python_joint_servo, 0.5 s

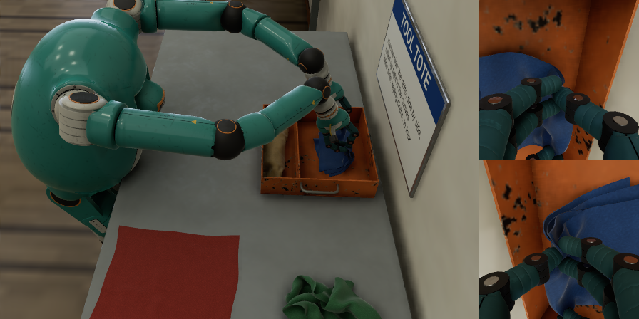R joints 99 30 -69 57 65 -67 -128, 717 -42 80, 47 8 -88, -88 3 -47, 0, tips 0 -6 145, 12 8 145, -12 6 147. L joints 100 33 -73 60 -112 65 55, 716 56 82, 48 -8 -88, 88 5 47, 0, tips 0 4 146, 12 -6 147, -12 -5 147. Torso joints 439. Base. Camera 445 -1039 1022, -3 70 -71, 100 3 0
right.servo_j([1.725, 0.520, -1.200, 0.998, 1.127, -1.172, -2.234])
right.gripper.move(0.000)
right.move_thumb(0.000, -0.006, 0.145)
right.move_index(0.012, 0.008, 0.145)
right.move_middle(-0.012, 0.006, 0.147)
left.servo_j([1.748, 0.580, -1.279, 1.055, -1.958, 1.134, 0.955])
left.gripper.move(0.000)
left.move_thumb(0.000, 0.004, 0.146)
left.move_index(0.012, -0.006, 0.147)
left.move_middle(-0.012, -0.005, 0.147)
torso.move(0.439)
base.move(0.000, 0.000, 0.000)

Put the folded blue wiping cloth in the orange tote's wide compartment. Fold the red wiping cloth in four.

right.servo_j([1.679, 0.492, -1.233, 0.967, 1.008, -1.042, -2.178])
right.move_thumb(0.000, 0.022, 0.126)
right.move_index(0.012, -0.011, 0.135)
right.move_middle(-0.012, -0.019, 0.133)
left.servo_j([1.703, 0.550, -1.313, 1.021, -2.082, 1.007, 1.020])
left.gripper.move(0.001)
left.move_thumb(0.000, -0.028, 0.124)
left.move_index(0.012, 0.020, 0.133)
left.move_middle(-0.012, 0.020, 0.133)
